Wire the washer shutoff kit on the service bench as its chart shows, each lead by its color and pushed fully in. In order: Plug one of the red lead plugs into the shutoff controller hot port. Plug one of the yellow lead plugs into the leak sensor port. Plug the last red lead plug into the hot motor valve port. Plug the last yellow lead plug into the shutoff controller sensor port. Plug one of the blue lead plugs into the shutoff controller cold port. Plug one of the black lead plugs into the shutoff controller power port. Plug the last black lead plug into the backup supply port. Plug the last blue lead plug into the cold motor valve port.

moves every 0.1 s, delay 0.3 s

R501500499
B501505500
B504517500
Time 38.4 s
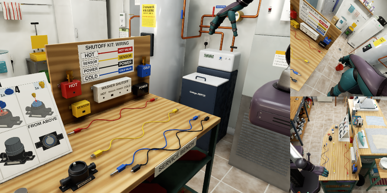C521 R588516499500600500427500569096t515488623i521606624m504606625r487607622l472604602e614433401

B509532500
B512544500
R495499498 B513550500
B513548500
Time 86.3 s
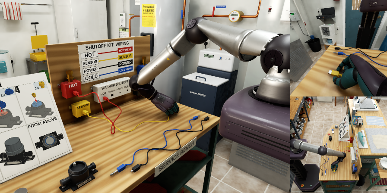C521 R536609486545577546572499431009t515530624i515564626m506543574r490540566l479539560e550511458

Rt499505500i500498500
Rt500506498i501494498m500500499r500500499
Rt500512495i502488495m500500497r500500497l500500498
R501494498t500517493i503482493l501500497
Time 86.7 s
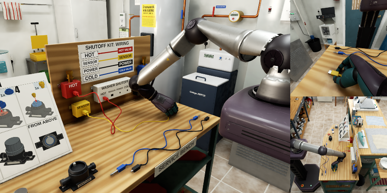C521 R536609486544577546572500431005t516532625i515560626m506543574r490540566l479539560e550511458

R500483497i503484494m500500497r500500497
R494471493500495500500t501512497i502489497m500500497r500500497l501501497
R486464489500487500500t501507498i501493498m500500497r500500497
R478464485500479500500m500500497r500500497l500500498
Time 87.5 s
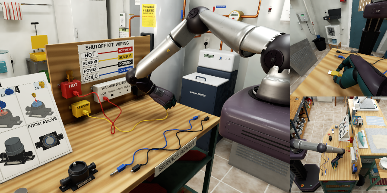C521 R530598483536577553582500443004t515533624i516559626m506544568r490540560l479540554e550502456

R467486487500469500500
R466489487500469500500
R465490488500469500500m500501499r499502499l500501499
R464492489500469500500
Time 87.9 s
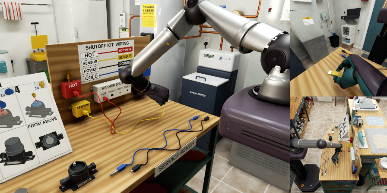C521 R519591478517577562597500474004t516532624i516559626m506544565r490541558l479540552e546494451

R463493491499469500500
R462494492499469500500
R461495494500469500500
R459497496500469501500
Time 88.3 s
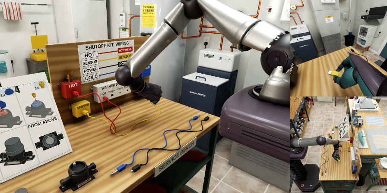C521 R506588475494577563600499510004t516532624i516559626m507545563r490542557l478541552e542488446

R456497498500469501500
R453499503500470500500t501509498i501491497
R449500509500472500500t502511497i502489496
R451502514500478500500t502513496i502488495
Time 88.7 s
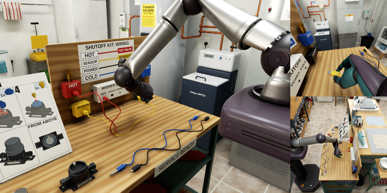C521 R492587473473577557590500544004t516532624i516559626m507545563r490543557l478542551e539485442

R459503516t502515496i502487495r500501499
R471502515t502516495i503485495
R484501511t502517494i503484494m500500499
R493500506t501514496i502486495
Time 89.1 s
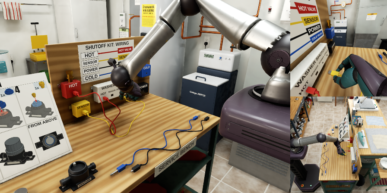C521 R474588475458578546573499568004t516533624i516558625m507545563r490543557l478542551e537485441

Rt501508498i501491497l500500499
Rt501506499i501493498
Rt501507498i501493498m500500501
Rr500500501l501500501
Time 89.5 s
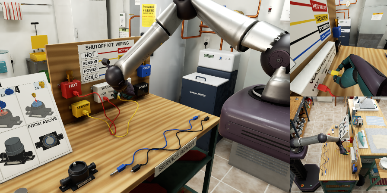C521 R468588478456578545571500570004t516533624i516559625m507545563r490543556l478542551e535489441

R501499500
R501499501500499501500
R499499503499499502500e504503505
R498500506498499503500
